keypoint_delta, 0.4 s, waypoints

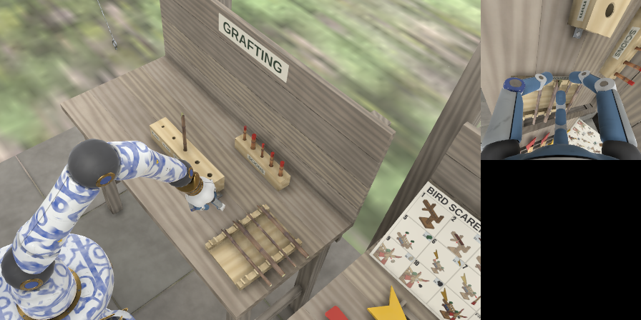R -34 1190 785, 34 91 24, 84 -41 36, 32, tips 0 -24 147, 21 12 147, -21 12 147. Base. Camera 2067, 3 78 63, 100 -4 0

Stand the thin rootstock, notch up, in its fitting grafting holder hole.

R584534412492505441490516471i500501499m500500500
